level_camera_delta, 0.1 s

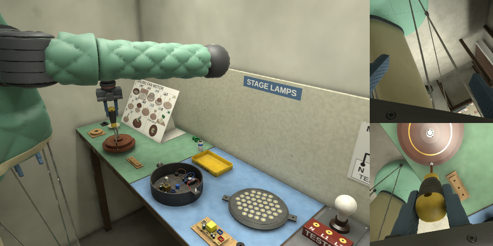R -350 452 1143, -1 100 3, 95 0 31, 31. L -746 687 1053, 48 74 -47, 86 -50 9, 110. Base. Camera 679, -1 41 91, 100 2 0

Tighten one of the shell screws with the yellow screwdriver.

R500500499500498500491 L500500500 B500500500
